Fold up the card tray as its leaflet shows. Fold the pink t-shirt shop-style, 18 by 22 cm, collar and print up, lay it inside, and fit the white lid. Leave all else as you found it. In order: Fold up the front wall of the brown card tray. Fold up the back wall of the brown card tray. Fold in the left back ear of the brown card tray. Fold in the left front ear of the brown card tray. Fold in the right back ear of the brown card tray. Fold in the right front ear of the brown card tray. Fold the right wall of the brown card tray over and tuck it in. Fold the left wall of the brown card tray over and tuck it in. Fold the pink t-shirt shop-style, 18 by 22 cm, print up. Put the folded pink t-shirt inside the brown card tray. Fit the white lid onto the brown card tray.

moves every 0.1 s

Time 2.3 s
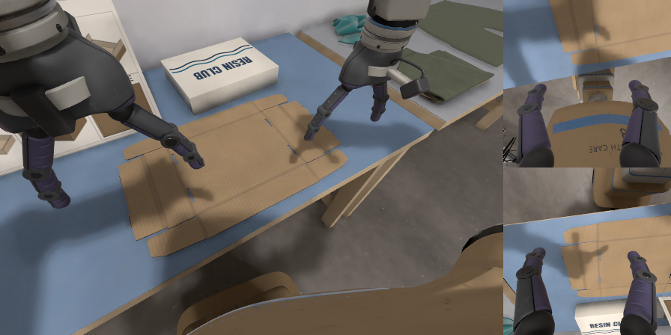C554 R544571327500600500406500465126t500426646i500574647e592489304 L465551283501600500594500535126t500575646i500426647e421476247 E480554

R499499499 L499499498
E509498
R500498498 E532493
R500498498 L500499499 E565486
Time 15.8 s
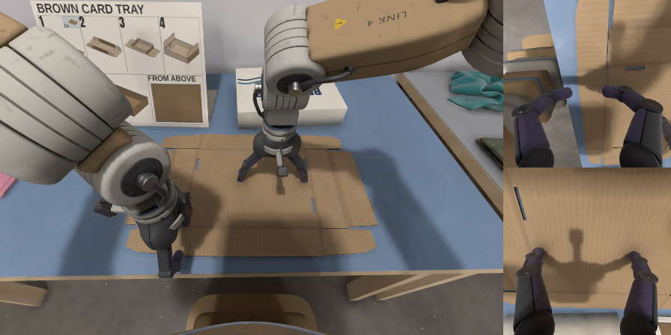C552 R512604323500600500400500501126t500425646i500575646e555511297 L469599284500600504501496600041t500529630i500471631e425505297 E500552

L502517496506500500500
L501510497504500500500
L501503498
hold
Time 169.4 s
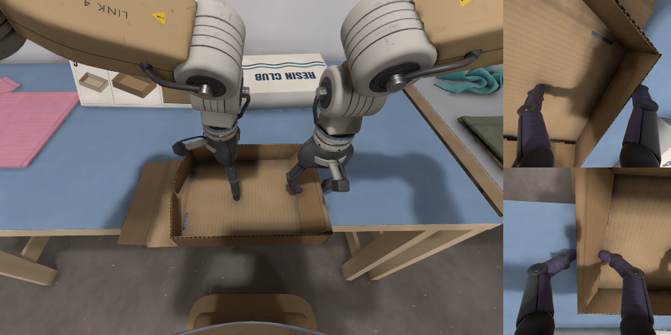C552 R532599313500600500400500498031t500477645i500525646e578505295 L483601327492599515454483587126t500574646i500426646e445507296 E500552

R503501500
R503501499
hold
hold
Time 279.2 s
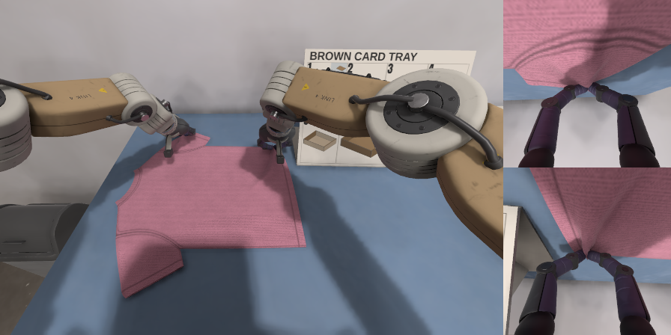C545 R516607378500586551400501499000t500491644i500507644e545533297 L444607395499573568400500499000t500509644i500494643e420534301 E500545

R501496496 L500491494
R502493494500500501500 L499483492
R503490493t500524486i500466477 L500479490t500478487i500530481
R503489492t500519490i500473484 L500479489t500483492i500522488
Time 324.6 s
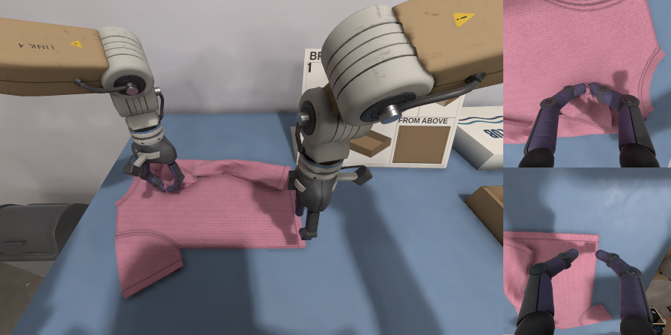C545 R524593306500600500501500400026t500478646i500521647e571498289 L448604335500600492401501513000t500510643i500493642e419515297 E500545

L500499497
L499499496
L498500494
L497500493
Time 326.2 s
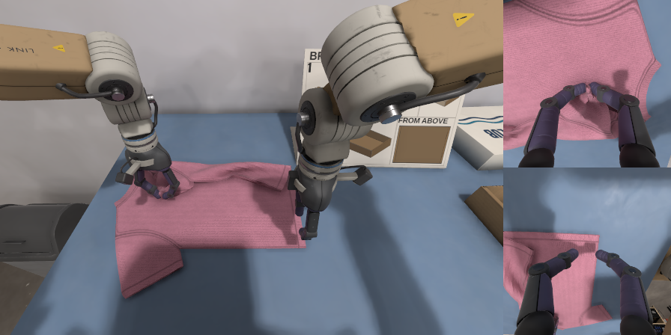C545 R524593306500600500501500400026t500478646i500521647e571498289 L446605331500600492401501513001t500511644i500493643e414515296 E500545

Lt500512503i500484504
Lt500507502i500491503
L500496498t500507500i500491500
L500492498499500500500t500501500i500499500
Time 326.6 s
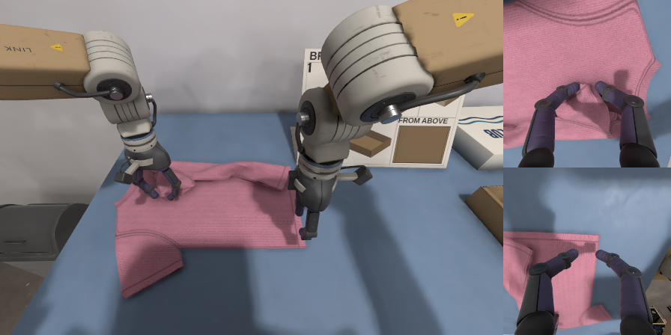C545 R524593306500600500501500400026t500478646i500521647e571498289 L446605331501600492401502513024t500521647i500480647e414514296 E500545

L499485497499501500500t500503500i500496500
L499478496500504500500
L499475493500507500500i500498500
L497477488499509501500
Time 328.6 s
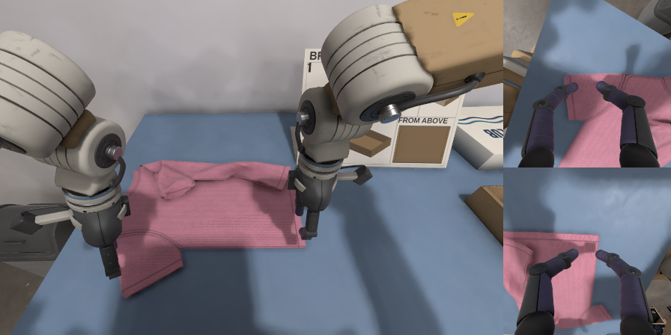C545 R524593306500600500501500400026t500478646i500521647e571498289 L439594289478597487450500587027t500522646i500478647e410497286 E500545

hold
L500499499
hold
Rt500501500i500498500
R501502498i500499500 L501501498
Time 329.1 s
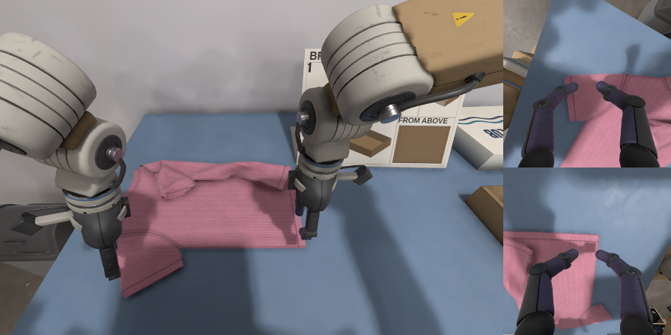C545 R524593306500600500501500400025t500479646i500521647e571498289 L439594289478597487450500587027t500522646i500478647e410498286 E500545

R501505498i500498500 L503504496
R501509498t500501500i500499500 L504507493
R501511498i500498500 L504509492
R501512497t500501500i500499500 L504510493
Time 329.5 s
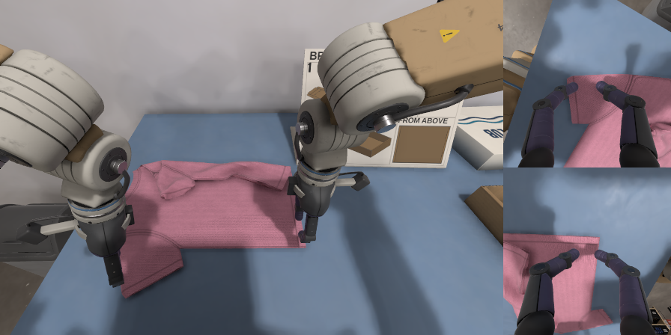C545 R524597306500600500501500400022t500480646i500519647e571501290 L441597287477596487450500587027t500522646i500478647e412500288 E500545

R501512497 L503511494
R501512498i500501500 L502511495e505507506
R501511499 L502511496e506506505
R501509499 L502509498
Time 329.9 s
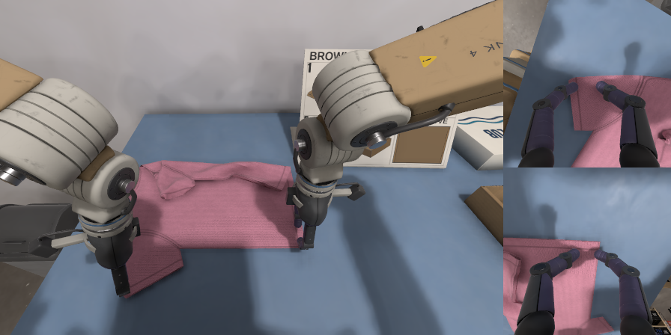C545 R525603305500600500501500400022t500480646i500519647e570504292 L442603285477596487450500587027t500522646i500478647e414503291 E500545

R500506499 L501506498
R500502499 L501502499
hold
hold
L500499499
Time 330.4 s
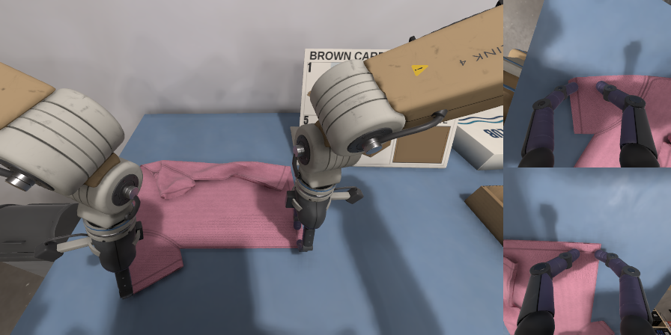C545 R524605305500600500501500400022t500480646i500519647e570505293 L442605285477597487450500587027t500522646i500478647e415504291 E500545

R500501499 L500501499
R500503500 L500502498
R501503500 L500502498
R501502500 L500502499
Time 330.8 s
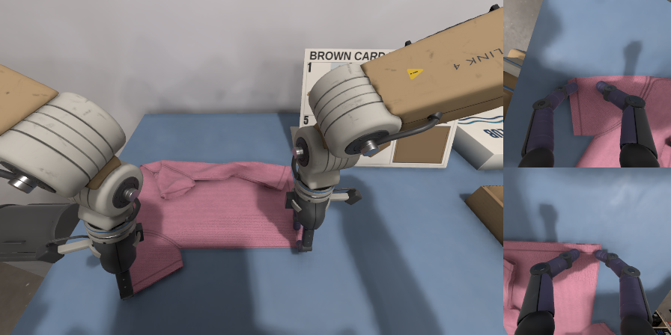C545 R525606305500600500501500400022t500480646i500519647e570506293 L442606285478597487450500587027t500522646i500478647e415505292 E500545

R500502499 L500502499
R500502499
hold
Rt500499501 L500501499t500499500
Li500501500
Ri500499500 Lt500498499i500502499
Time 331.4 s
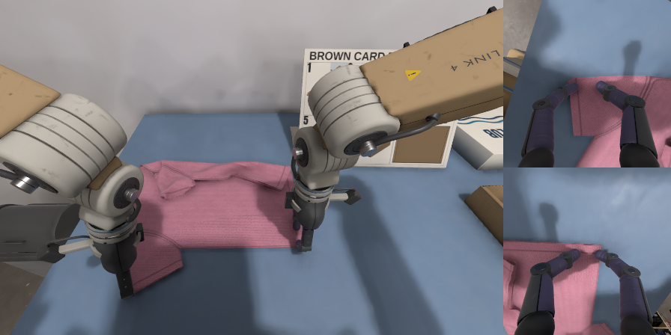C545 R524606306500600500501500400021t500481646i500519646e569506294 L442606285477596487450500587026t500522646i500479647e415505292 E500545

R501501499t500505498i500491497 L499501500t500494498i500509498
R501501500t500511496i500482493 Lt500489497i500516495
R500501500t500517492i500474488 L499500500t500483494i500524490
R500500500t500517493i500476488 Lt500480491i500527486
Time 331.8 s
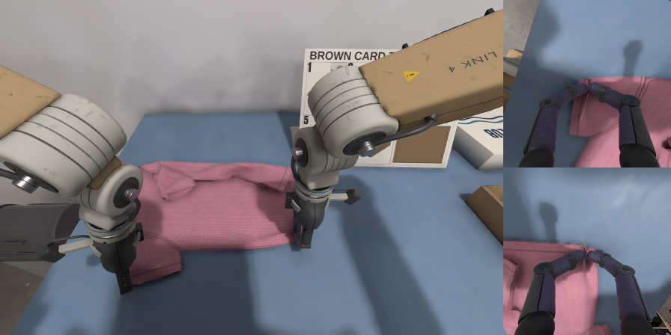C545 R524607306500600500501500400000t500490642i500506642e569507294 L441606285477597487450500587000t500510643i500494641e415505292 E500545

Rt500513495i500483492 L499500500t500487495i500517492
R501500500i500482492 Lt500490497i500512495
R500501501t500513494 L499500501t500492497i500511496
Rt500514494i500480490 Lt500491496i500513495
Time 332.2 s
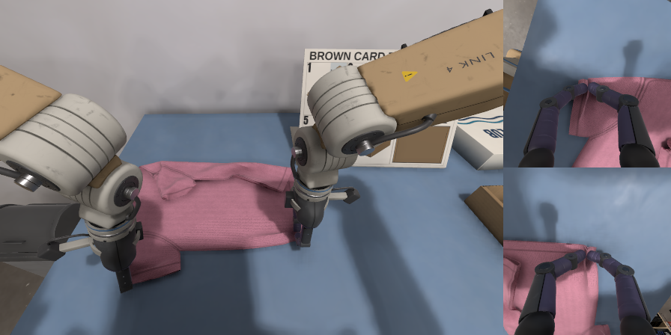C545 R524607307500600500501500400000t500490643i500507643e569507294 L441607286477597487450500587000t500509643i500493642e414505292 E500545

R500501501 L499501501t500491496i500513495
Rt500518491i500476486 Lt500488495i500516493
R501502501t500519490i500473485 L499501500t500486493i500520490
Rt500522488i500469481 L499501501t500482491i500525486
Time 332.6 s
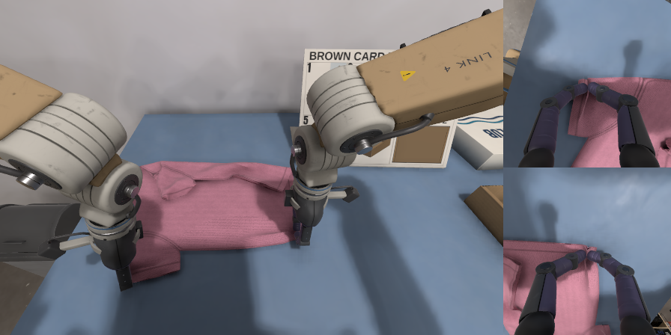C545 R524607308500600500501500400000t500491643i500507643e569507294 L440607287477597487450500587000t500509644i500494643e414506293 E500545

R501501501t500524486i500466478 L498501501t500479488i500529482
Rt500525485i500465476 L499501501t500476486i500532479
R501501501 L499501501t500475485i500534477
Lt500475484i500534476
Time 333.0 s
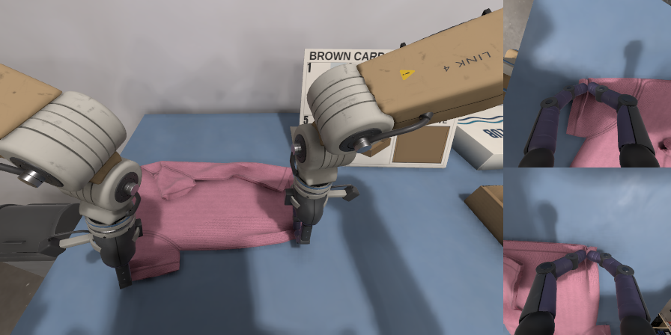C545 R524606308500600500501500400000t500491643i500507643e569507294 L440607287477596487450500587000t500508644i500494642e413506292 E500545

R500502500
hold
R500501499
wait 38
R501500500 L500498502501501499500
R501499501 L499495504501503499500
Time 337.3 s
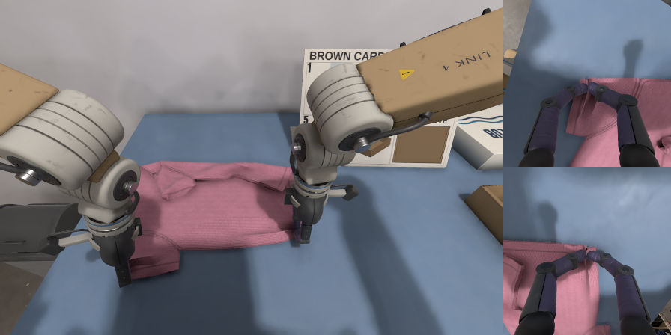C545 R524606308500600500501500400000t500491644i500507643e569507294 L440606288478597488451500587000t500508644i500494642e413505292 E500545

R501497501 L499491507501504498500
R501495501t500526484 L500487509502504498500i500534476
R500494502 L501485510502504498500t500474484
R500494503 L500485510501505498500i500535475
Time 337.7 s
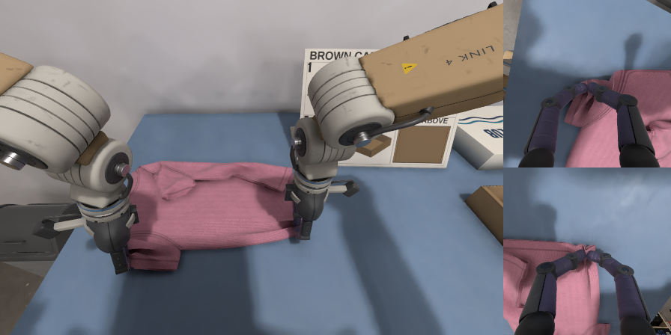C545 R525605309500600500501500400000t500491644i500507643e569506294 L440601292481598491457500590000t500508643i500494643e410502289 E500545

R500495503 L500485511501505498500
R501495503 L500485513502505498500
R501495503 L500485513502506497500
R500495503 L500485513502506497500
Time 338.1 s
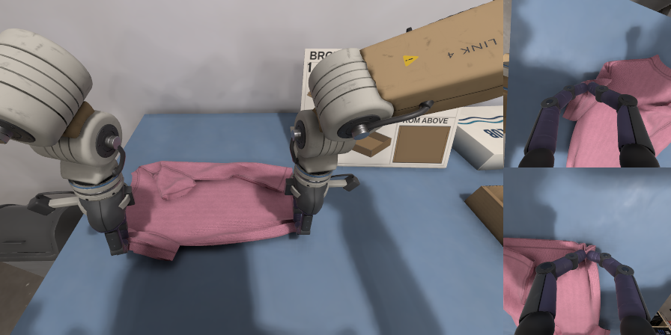C545 R525603311500600500501500400000t500491644i500507643e569505293 L440595298484599494465500594000t500508644i500494643e407499286 E500545

R500495504499500500500 L500485513501506497500
R500495504498500500500 L500485513501506496500
R501495504498500500500 L500485514502506496500
R501495503498500500500 L499485514502507496500
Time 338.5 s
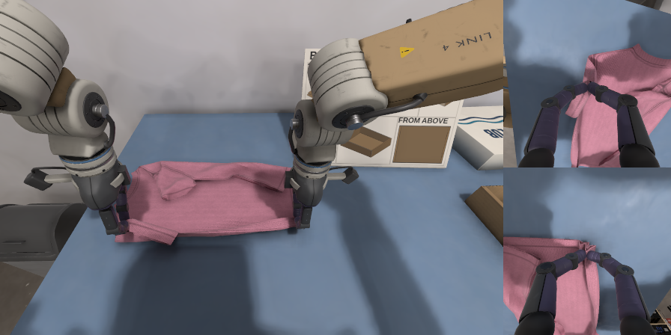C545 R525601313500600497501497400000t500491644i500507643e569505293 L440589305489599497473500596000t500508644i500494643e404497283 E500545

R500496503498500500500 L500485513501507496500
R500496504497500500500 L500486512501506496500
R501496504497499500500 L500487513501506496500e497495495
R501496504497500500500 L500487513501507496500
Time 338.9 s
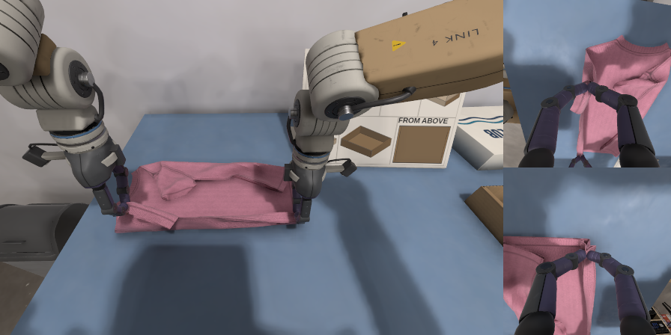C545 R525600315500600493501493400000t500491644i500507643e568505293 L439584311496600499483500599000t500508644i500494643e402495280 E500545

R501497504496500500500 L500489512500507496500
R501498504496500500500 L500493512499506496500
R500498504496500500500 L500495513499506496500
R500498504496500500500 L500495512499506495500
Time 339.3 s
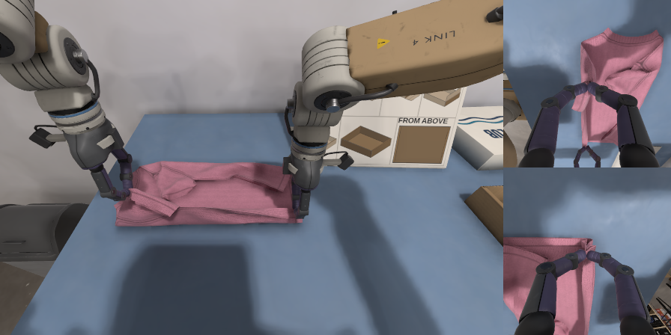C545 R524600317500599486501486401000t500491644i500507643e565507293 L439581317502600498493503600000t500508644i500494643e401495280 E500545

R501499504496500500500 L500500511498506496500
R501501504496500500500 L500505512498506496500
R501502505496500500500 L501508512498507496500
R501502504496500500500 L500510512497507497500
